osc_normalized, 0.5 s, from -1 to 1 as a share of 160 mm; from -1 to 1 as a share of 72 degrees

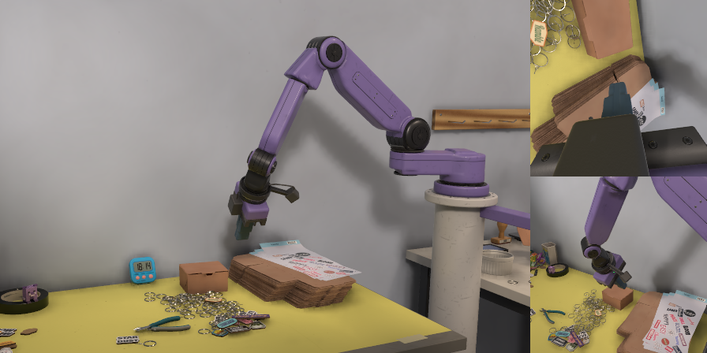R 488 -168 141, -6 -56 -83, -7 -83 56, 0. Camera 1120 1184 497, -45 -88 -15, -89 45 2

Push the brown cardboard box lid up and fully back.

[0.413, 0.077, -0.463, -0.181, 0.007, -0.021, 1.00]
